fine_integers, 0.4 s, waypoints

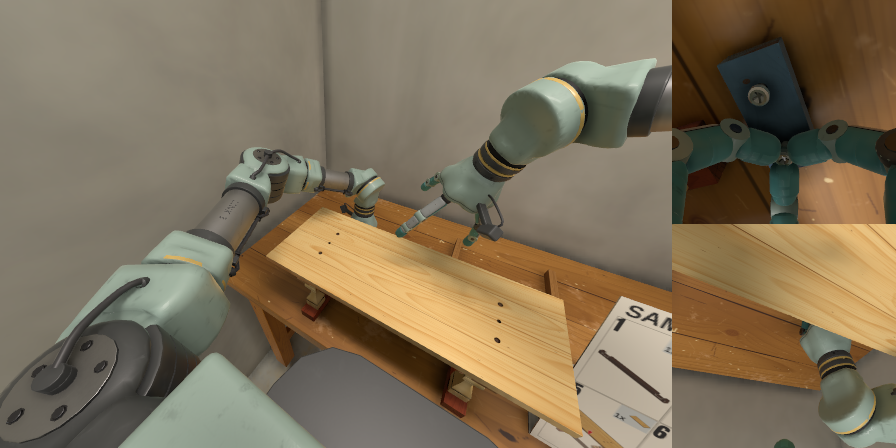R 502 67 290, 20 35 -92, -6 94 34, 142, tips 0 -82 147, 71 41 146, -71 41 147. L 579 256 23, -7 0 -100, 98 17 -7, 7, tips 0 11 132, 10 -5 132, -10 -5 132. Base. Head 32 40. Camera 99 46 575, 65 40 -65, 53 -85 0
50185,6712,28988,-361,28915,5174,14210,0,-8175,14663,7089,4114,14642,-7081,4132,14658,57882,25567,2265,-19920,-23606,653,665,0,1137,13178,1012,-541,13174,-979,-532,13227,0,0,0,5570,7009

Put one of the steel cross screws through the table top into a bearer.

50176,6698,28995,-361,28921,5168,14210,0,-8170,14665,7116,4142,14627,-7097,4128,14689,57731,25520,18238,-19875,-23662,652,0,0,915,13023,660,-312,12923,-539,-289,12954,11,18,3,5568,7009
